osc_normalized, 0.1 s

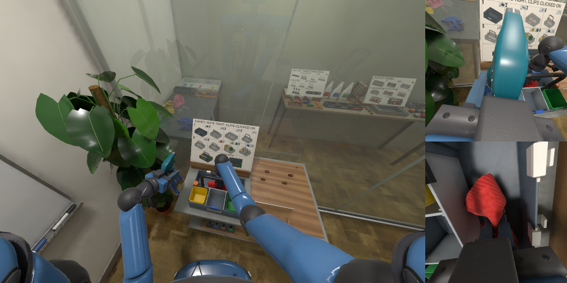R 558 -46 104, -9 2 -100, 97 -23 -9, 13. L 489 189 357, 79 -38 -48, -43 -90 0, 38. Base. Camera 112 0 936, 71 0 -71, 0 -100 0

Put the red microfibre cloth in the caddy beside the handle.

[0.000, -0.001, -0.007, 0.000, 0.000, 0.000, 0.92, 0.000, 0.000, 0.000, 0.000, 0.000, 0.000, 0.41, 0.000, 0.000, 0.000]
